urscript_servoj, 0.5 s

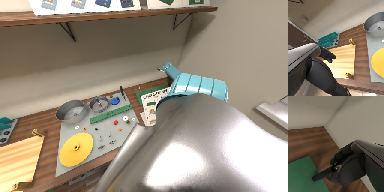R joints -3 54 29 47 13 -65 70, 178 -821 137, 0 0 -100, -33 -94 1, 20, tips 15 30 125, 24 64 126, 6 64 126. L joints 50 30 -43 119 31 -105 52, 467 152 345, 0 0 -100, -100 0 0, 96, tips 15 12 123, 21 -106 124, 4 -106 125. Torso joints 507. Base. Head -62 47. Camera 58 -70 714, 32 -60 -73, -88 -47 0
servoj([-0.0467, 0.9470, 0.5108, 0.8257, 0.2313, -1.1340, 1.2191]) # right
rq_move(203) # right
set_thumb([0.015, 0.030, 0.125]) # right
set_index([0.024, 0.064, 0.126]) # right
set_middle([0.006, 0.064, 0.126]) # right
servoj([0.8661, 0.5244, -0.7496, 2.0840, 0.5352, -1.8250, 0.9027]) # left
rq_move(0) # left
set_thumb([0.015, 0.012, 0.123]) # left
set_index([0.021, -0.106, 0.124]) # left
set_middle([0.004, -0.106, 0.125]) # left
set_torso([0.507])
set_base([0.000, 0.000, 0.0000])
set_head([-1.0811, 0.8252])

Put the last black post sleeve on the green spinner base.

servoj([-0.2181, 0.9670, 0.5522, 1.2312, 0.3616, -1.2755, 1.1093]) # right
rq_move(150) # right
set_thumb([0.015, 0.020, 0.125]) # right
set_index([0.024, 0.075, 0.126]) # right
set_middle([0.006, 0.075, 0.126]) # right
set_base([0.000, 0.000, 0.0002])
